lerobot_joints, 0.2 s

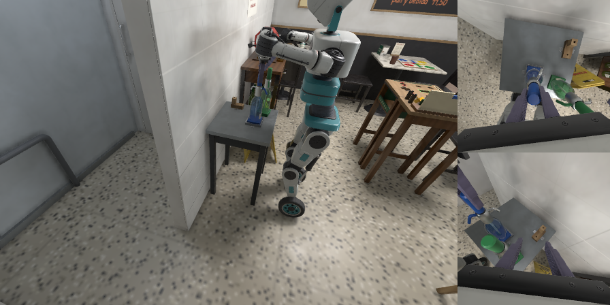R joints 43 79 -36 136 -102 66 19, 425 -233 1025, 48 34 -81, 58 -82 0, 60. L joints 102 14 -92 99 -79 89 102, 398 0 1019, 0 0 -100, 31 -95 0, 30. Torso joints 395. Base. Camera 214 1318 1496, 21 -74 -64, -95 -30 4
{"right_j1.pos": 42.9, "right_j2.pos": 79.3, "right_j3.pos": -36.2, "right_j4.pos": 136.3, "right_j5.pos": -101.5, "right_j6.pos": 66.5, "right_j7.pos": 19.3, "right_grip.pos": 47, "left_j1.pos": 101.5, "left_j2.pos": 14.1, "left_j3.pos": -92.3, "left_j4.pos": 98.8, "left_j5.pos": -78.7, "left_j6.pos": 88.9, "left_j7.pos": 102.2, "left_grip.pos": 24, "t1.pos": 395.4, "forward.pos": 0.0, "left.pos": 0.0, "turn_left.pos": 0.0}

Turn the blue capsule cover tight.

{"right_j1.pos": 42.3, "right_j2.pos": 79.4, "right_j3.pos": -36.6, "right_j4.pos": 136.3, "right_j5.pos": -102.2, "right_j6.pos": 65.8, "right_j7.pos": 19.3, "right_grip.pos": 47, "left_j1.pos": 99.9, "left_j2.pos": 14.1, "left_j3.pos": -91.2, "left_j4.pos": 98.9, "left_j5.pos": -80.1, "left_j6.pos": 89.8, "left_j7.pos": 76.8, "left_grip.pos": 0, "t1.pos": 399.1, "forward.pos": -0.2, "left.pos": 0.0, "turn_left.pos": 0.0}
